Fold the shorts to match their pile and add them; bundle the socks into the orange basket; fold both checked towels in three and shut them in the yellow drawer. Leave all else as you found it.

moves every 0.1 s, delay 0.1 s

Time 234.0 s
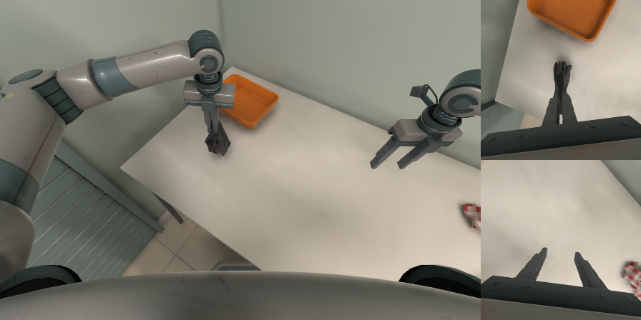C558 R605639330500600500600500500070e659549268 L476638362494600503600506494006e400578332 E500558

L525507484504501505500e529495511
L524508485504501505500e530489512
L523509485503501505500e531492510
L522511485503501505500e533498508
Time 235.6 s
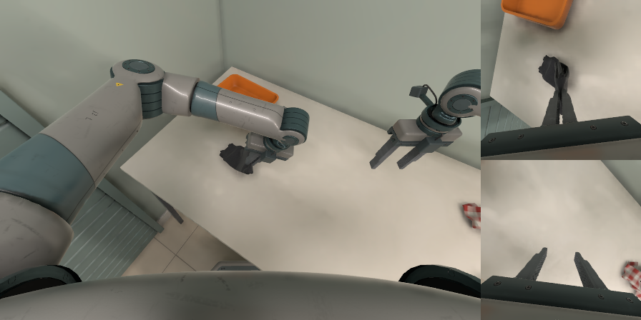C558 R605639330500600500600500500070e659549269 L507660344466591522593536495006e449579338 E500558

L516522488504501506500
L516521488504501506500
L516520488504501506500
L517519487504501505500
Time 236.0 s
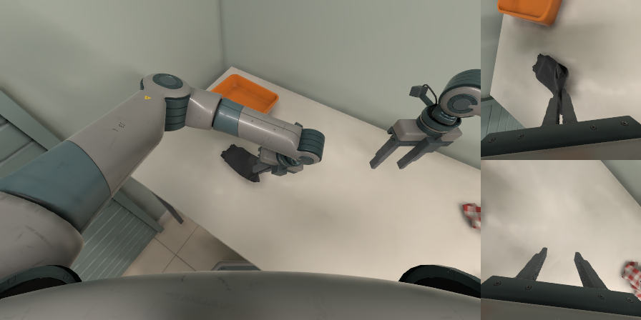C558 R605639330500600500600500500070e659549269 L512667341460588526590543495006e458584335 E500558

L518517487504501505500
L518515487503500504500
L517512488502500504500
L514509489502500503500
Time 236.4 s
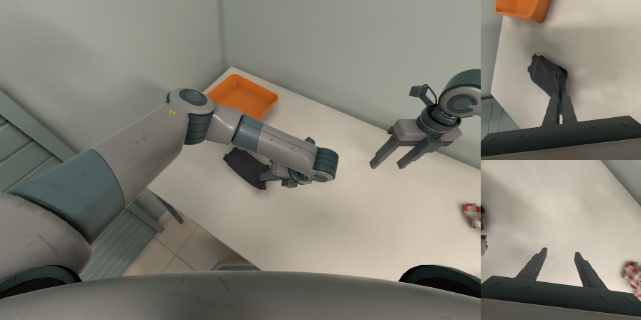C558 R605639330500600500600500500070e659549269 L519674336454584530587549497006e472590329 E500558

L511506491
L506503494e512500495
hold
hold
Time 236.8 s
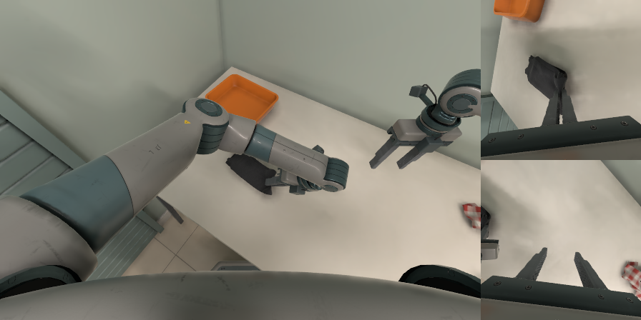C558 R605639330500600500600500500070e659549269 L522677334452582531586551497006e476591327 E500558

hold
hold
hold
L500498499500500500505
L500498499500500499516
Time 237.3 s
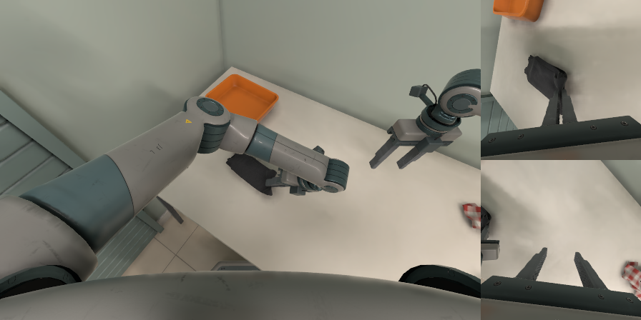C558 R605639330500600500600500500070e659549269 L523677334452582531586551497006e476591327 E500558

L500497499
L500497499499500498507
L500497499
L500497499
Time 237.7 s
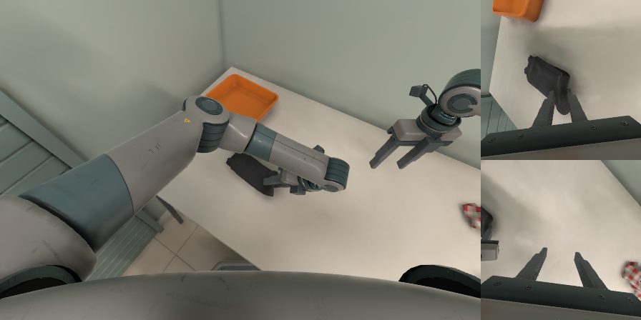C558 R605639330500600500600500500070e659549269 L523676333454583531587550497029e476590327 E500558

hold
L499498499500500499500
hold
hold
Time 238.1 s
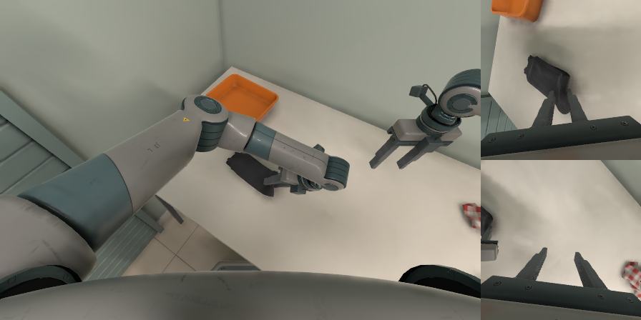C558 R605639330500600500600500500070e659549269 L523675333455584530587549497029e475590328 E500558

hold
L502493497498501499505
L505486495496503497513
L508477493492504494500
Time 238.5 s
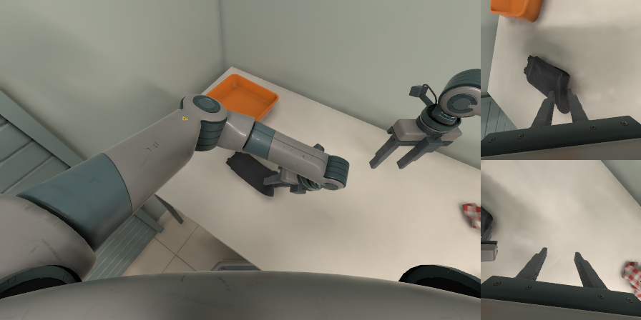C558 R605639330500600500600500500070e659549269 L524674333455584530588548496043e475590328 E500558

L508473493490506491508
L506475495489509490500
L502480498489513490506
L498486501489515490500
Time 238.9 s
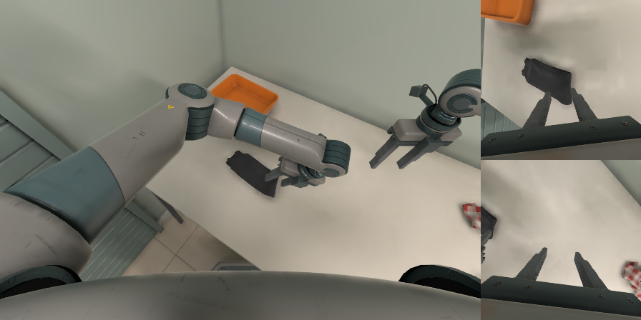C558 R605639330500600500600500500070e659549269 L527666331468592522591536480056e466584333 E500558

L494488505489516491507
L489490509489516491500
L484491512489516491507
L479493517489516490500
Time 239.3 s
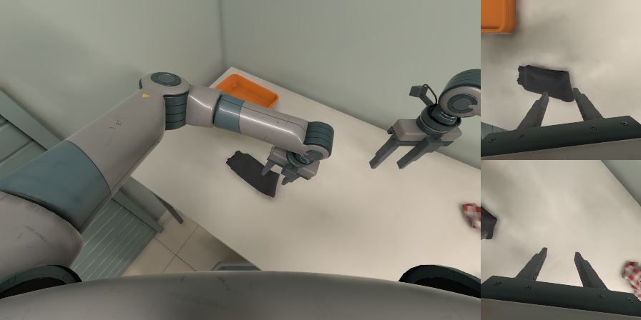C558 R605639330500600500600500500070e659549269 L524662334482597514588522459070e453581337 E500558

L474494521490516490505e447490508
L470495523490515491500
L469496523491514492500
L473497521493511494500
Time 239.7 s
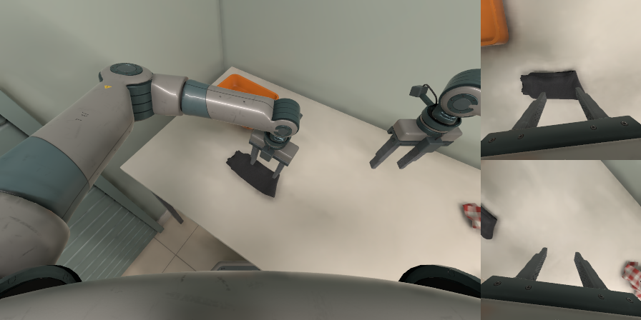C558 R605639330500600500600500500070e659549269 L515660342495600504581506441075e434578339 E500558

L478498517495508495500
L486499509497505497500
L493499504499502499503
hold
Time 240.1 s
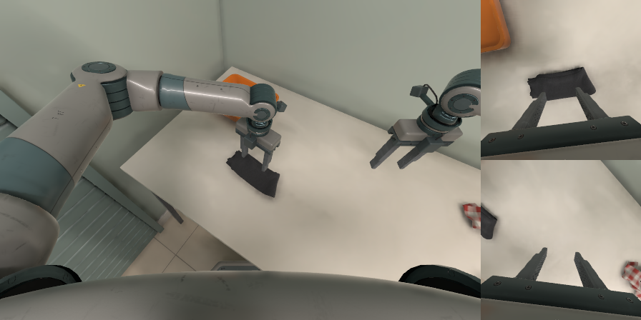C558 R605639330500600500600500500070e659549268 L509660346500600500576500435075e426578339 E500558

hold
hold
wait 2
L499505499
L499512498
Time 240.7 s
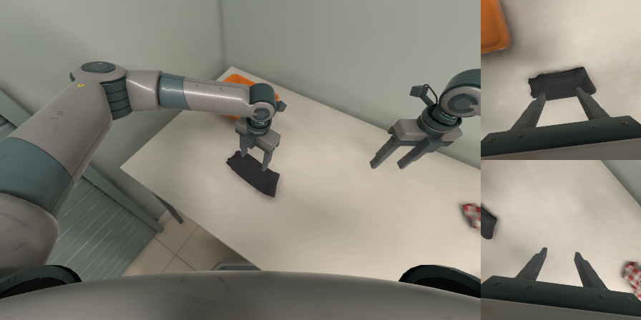C558 R605639330500600500600500500070e659549268 L509660347499600500576500435078e426578339 E500558

L500522498
L500529498500500499500
L500533498
L500533498
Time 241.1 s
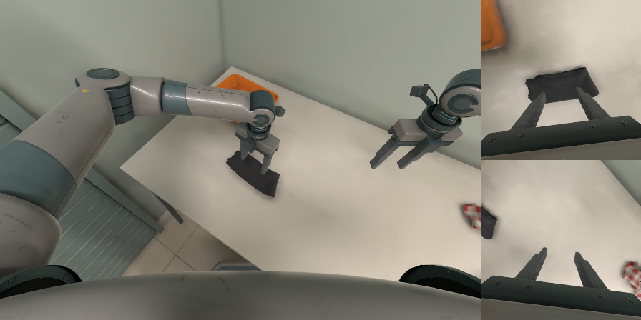C558 R605639330500600500600500500070e659549269 L509668346500600499576500435078e427584337 E500558

L500528498
L500522498
L500513498e504505498
hold
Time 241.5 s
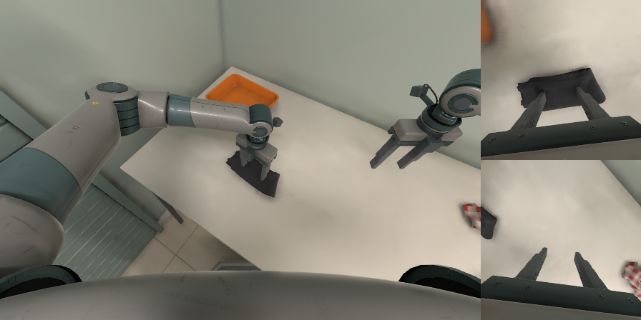C558 R605639330500600500600500500070e659549268 L509678346500600499576500435078e428589335 E500558

L500500499501500500497
hold
hold
hold
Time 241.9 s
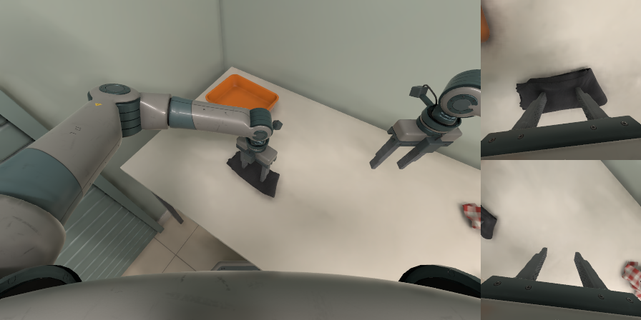C558 R605639330500600500600500500070e659549269 L510679346500600500576500435075e428588335 E500558

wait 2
L499500499
L499501499500500499503
L499502499
hold
L499502499500500500497
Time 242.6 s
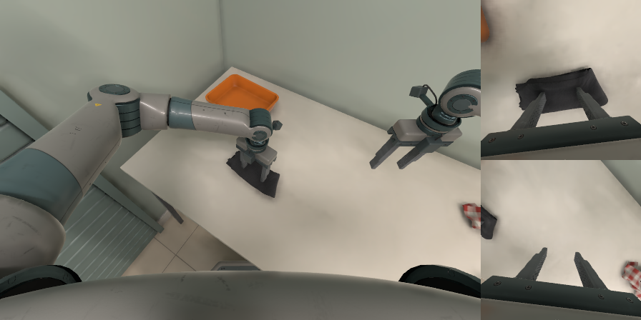C558 R605639330500600500600500500070e659549269 L510679346500600500576500435078e428589335 E500558

hold
L499502499
hold
L499502499
hold
L499503499
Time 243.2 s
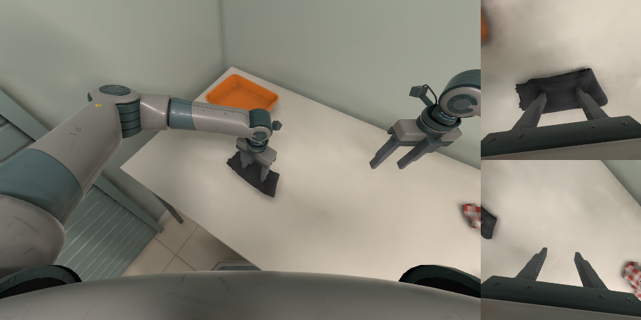C558 R605639330500600500600500500070e659549269 L510680346500600500576500435076e428589335 E500558

L499502499500500500503
hold
L499502499500500500497
hold
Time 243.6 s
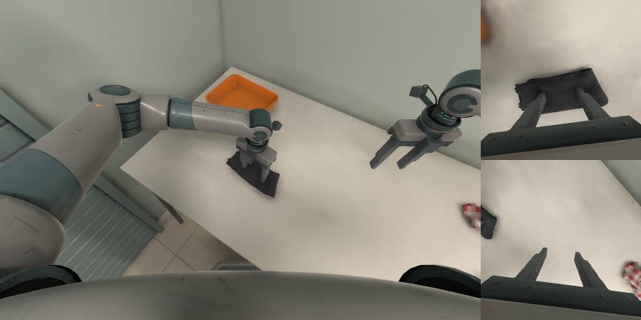C558 R605639330500600500600500500070e659549269 L510680346500600500576500435078e428589335 E500558

hold
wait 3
L499502499500500500496
hold
L499503499
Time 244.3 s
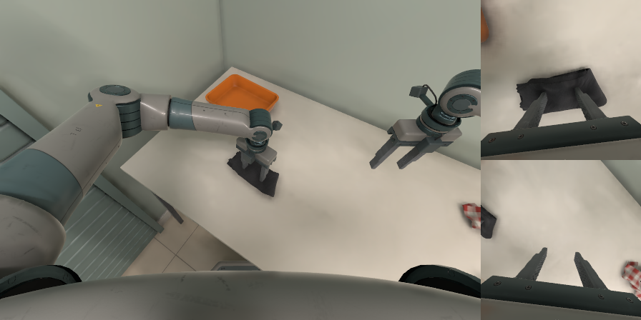C558 R605639330500600500600500500070e659549269 L510680346500600500576500435072e428589335 E500558

hold
L498502499500500500493
hold
L498503499
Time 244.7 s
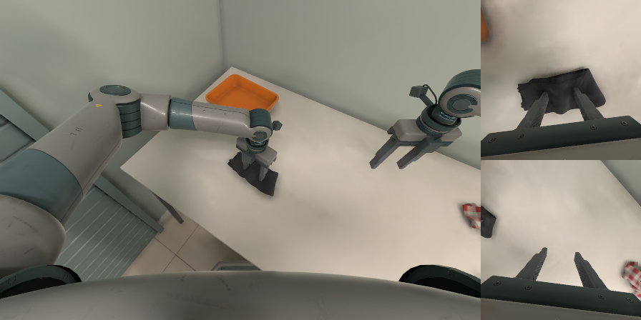C558 R605639330500600500600500500070e659549269 L510680346500600500576500435065e428589335 E500558

hold
L498502499500500500493
hold
L498503499
hold
L498502499500500500494
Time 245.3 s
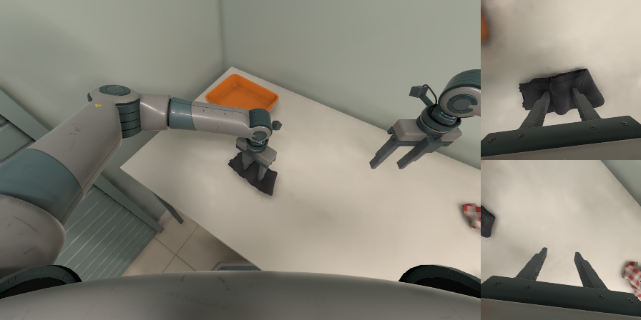C558 R605639330500600500600500500070e659549269 L509680346500600500576500435058e428589335 E500558

hold
L498503499500500500497
hold
L498503499500500500496
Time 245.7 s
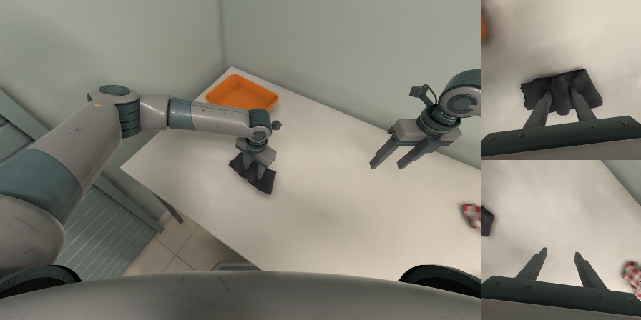C558 R605639330500600500600500500070e659549269 L509680346500600500576500435050e428589335 E500558

L498502499
L498502499500500500497
hold
L499503499500500500496
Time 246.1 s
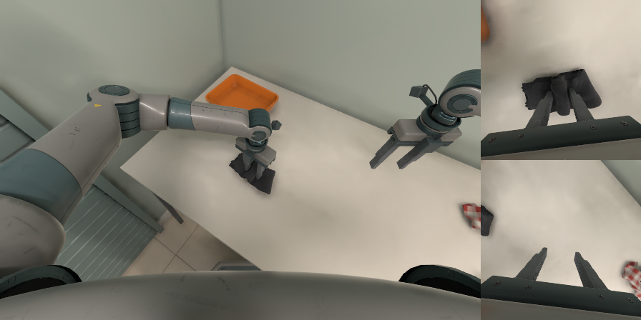C558 R605639330500600500600500500070e659549269 L509680347500600500576500435043e427589335 E500558

hold
L499503499500500500497
hold
L498503499500500500495
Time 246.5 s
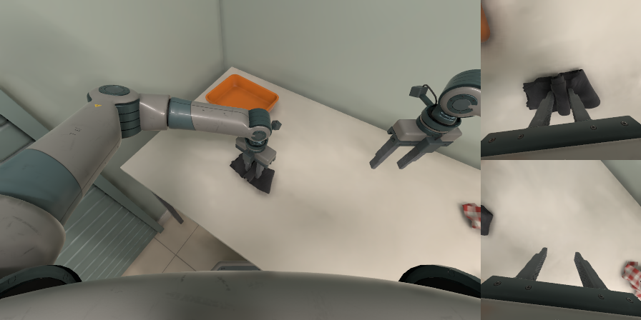C558 R605639330500600500600500500070e659549269 L509680347500600500576500435037e428589335 E500558

hold
L498502499
hold
L498503499500500500493
hold
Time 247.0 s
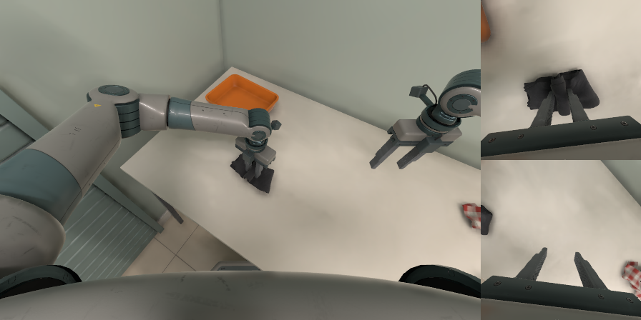C558 R605639330500600500600500500070e659549269 L509680347500600500576500435032e427589335 E500558

hold
hold
L498502499500500500493
hold
L498503499
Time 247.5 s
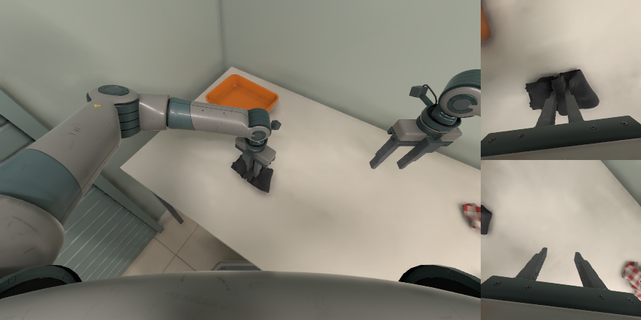C558 R605639330500600500600500500070e659549269 L509680347500600501576500435020e427589335 E500558

hold
L498503499500500500492
hold
hold
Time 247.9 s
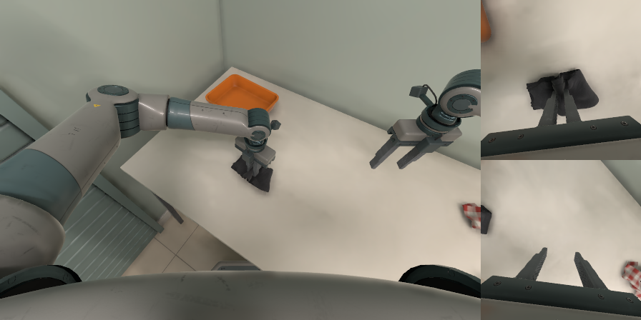C558 R605639330500600500600500500070e659549269 L509680347501600501576500435015e427589335 E500558

hold
L498503499500500500492
hold
L498503499500500500496
hold
L498503499500500500494
hold
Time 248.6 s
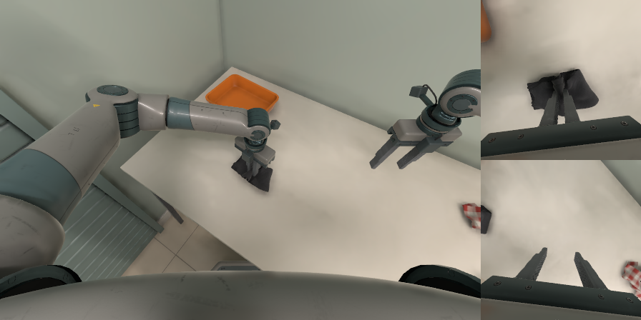C558 R605639330500600500600500500070e659549269 L509680347501600500576500435011e427589335 E500558

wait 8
L499496500
L498491500500501501500
L498482501
L498475502
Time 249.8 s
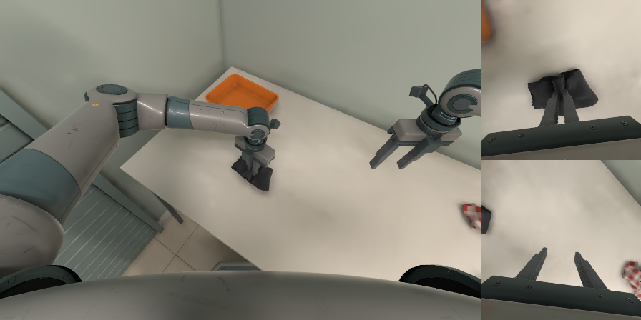C558 R605639330500600500600500500070e659549269 L508678347500600500576500435011e427588336 E500558

L498468503499499501500
L497465505
L495464508500498501500
L494464511500497500500
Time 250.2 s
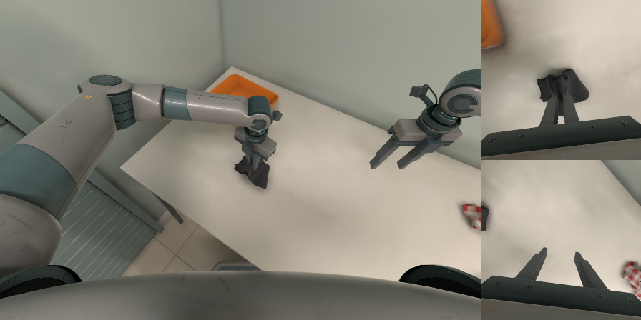C558 R605639330500600500600500500070e659549269 L508667349500600500576500435011e425581337 E500558

L492465513500497500500e494476506
L491466516500497500500
L489468517500497500500
L489472517
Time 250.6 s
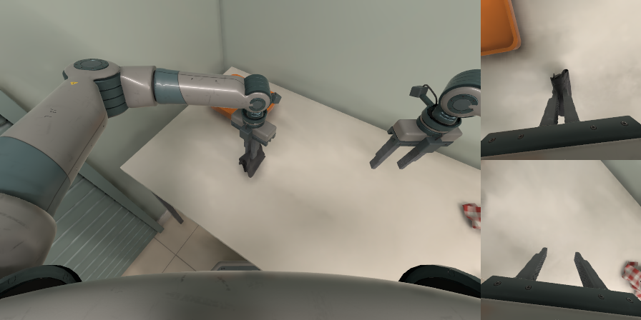C558 R605639330500600500600500500070e659549269 L506657353500600500578500438011e423575339 E500558

L490477515500498500500
L492483511
L495490506
hold
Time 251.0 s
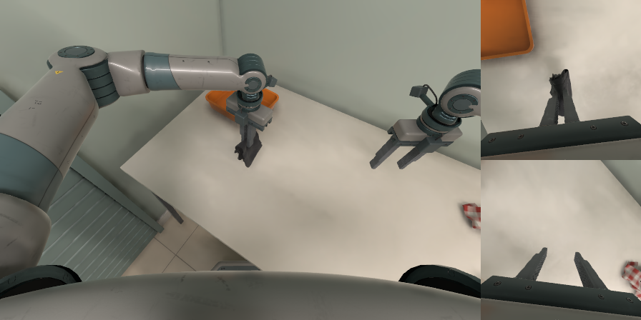C558 R605639330500600500600500500070e659549268 L503648359500600499580500440011e420569340 E500558

L499498500500499500500
L499499499
hold
hold
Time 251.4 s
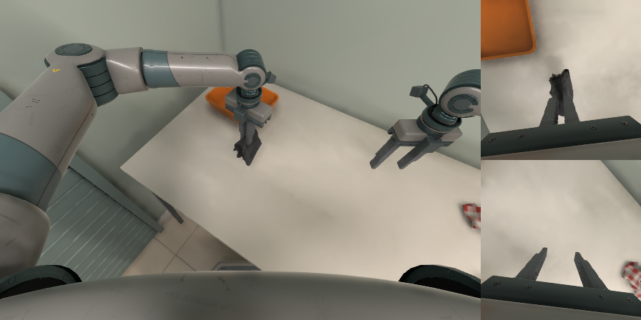C558 R605639330500600500600500500070e659549268 L502647359499600499580500440011e420569340 E500558

hold
hold
hold
hold
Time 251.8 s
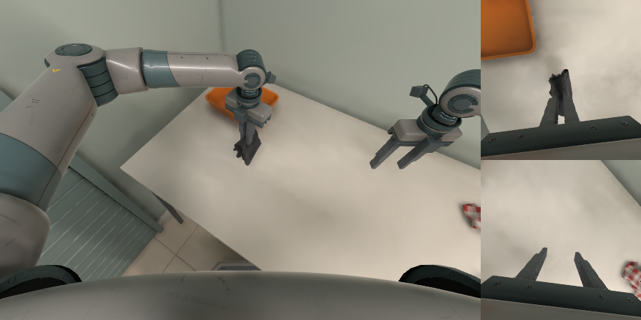C558 R605639330500600500600500500070e659549268 L502648359500600499580500440011e420569340 E500558

hold
hold
hold
hold
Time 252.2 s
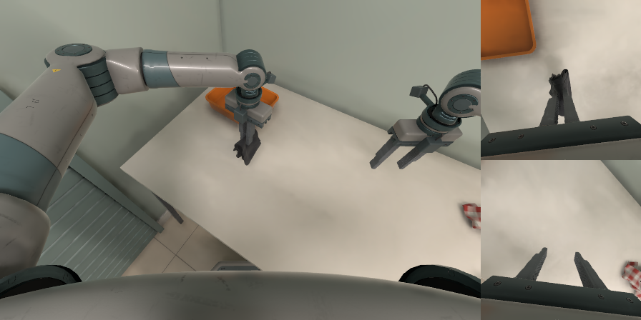C558 R605639330500600500600500500070e659549268 L502648359500600499580500440011e420569340 E500558

B500500499
B500500497
B501501494
B501502491
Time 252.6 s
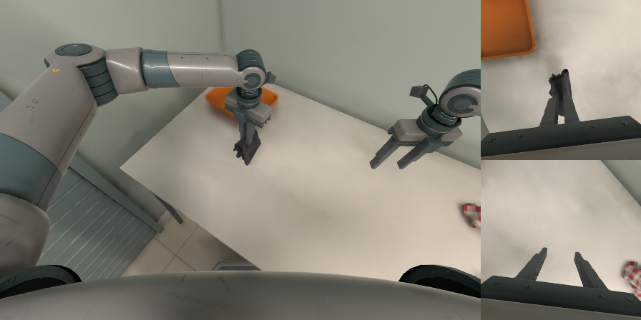C558 R605639330500600500600500500070e659549268 L502648359500600499580500440011e420569340 E500558

B501502488
B501502486
B502502485
B502502484
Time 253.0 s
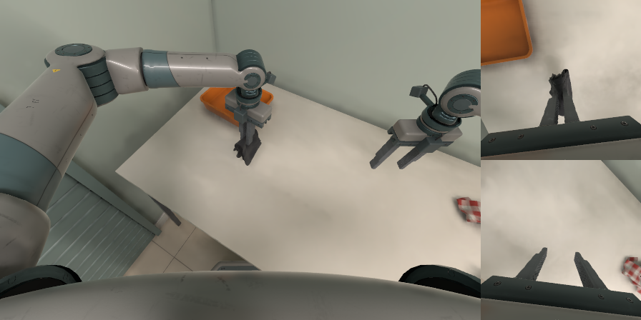C558 R605639330500600500600500500070e660549268 L502648359500600499580500440011e421569340 E500558

B502502483
B501502483
B501503483
B502503484
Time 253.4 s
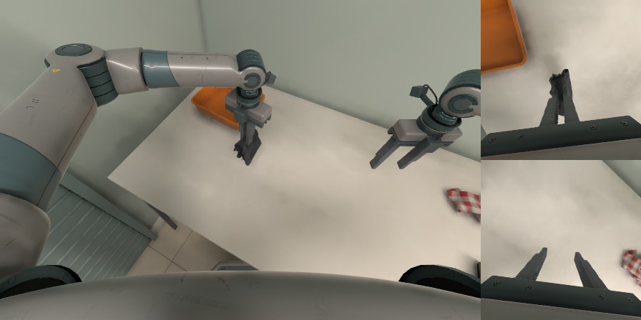C558 R605639330500600500600500500070e659549267 L502648359499600499580500440011e421569340 E500558

B502502485
B501502486
B501502488
B501501490
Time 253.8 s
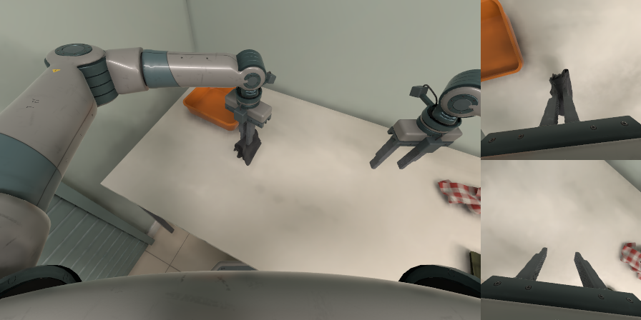C558 R605639330500600500600500500070e659549268 L502648359500600499580500440011e420569340 E500558

B501500493
B500501496
B500501497
B501502490
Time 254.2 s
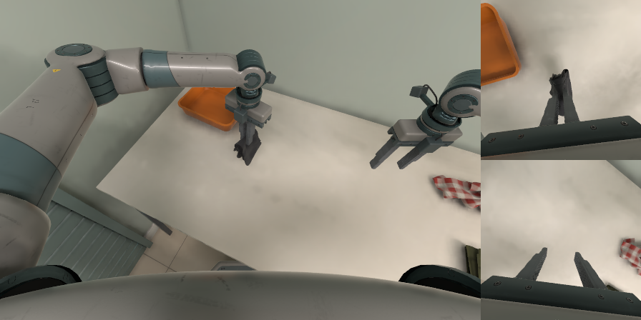C558 R605639330500600500600500500070e659549268 L502648359499600499580500440011e420569340 E500558

B503503476
R500499499 B504506460
B506507446
B507509436
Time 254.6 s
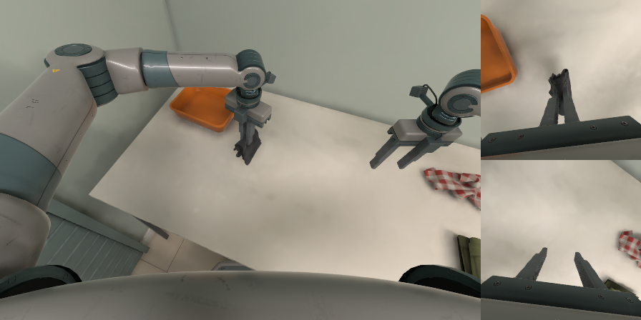C558 R605639330500600500600500500070e660549265 L502648359500600499580500441011e423569342 E500558

B508510430
L499499499501501500500 B507510428
B507509430
B507509436
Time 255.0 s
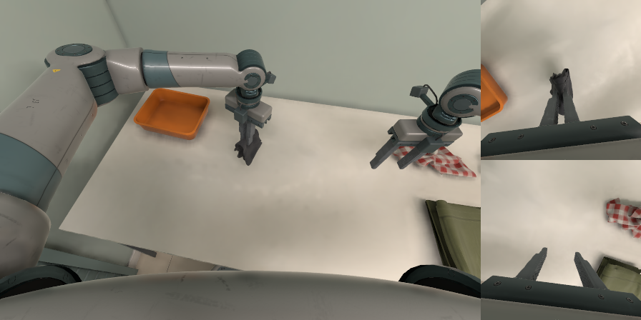C558 R605639330500600500600500500070e660549264 L502648359499600500580500440011e423569342 E500558

B506508446
B504506459
B502503475
hold
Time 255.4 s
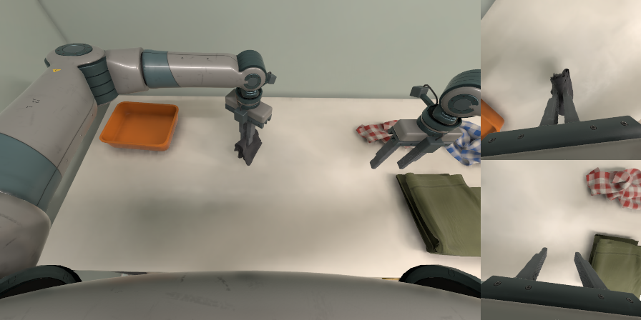C558 R605639330500600500600500500070e659549268 L502648359499600500580500440011e420569340 E500558

hold
hold
hold
hold
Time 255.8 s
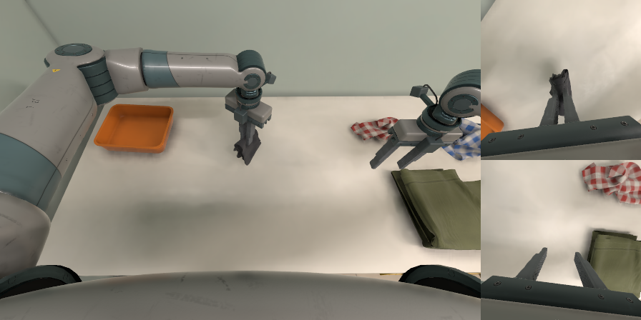C558 R605639330500600500600500500070e659549268 L502648359500600500580500440011e420569340 E500558

hold
hold
hold
hold
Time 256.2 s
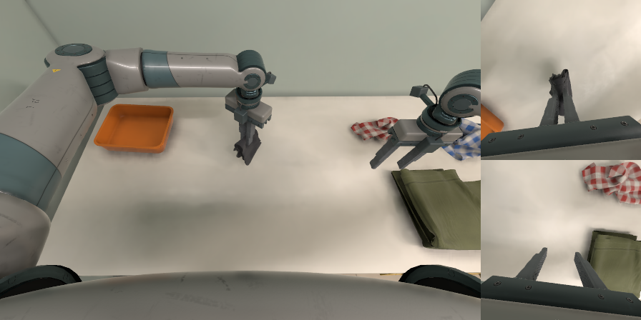C558 R605639330500600500600500500070e659549268 L502648359500600500580500440011e420569340 E500558

hold
hold
hold
L492496501501499501500
L484493504501498501500
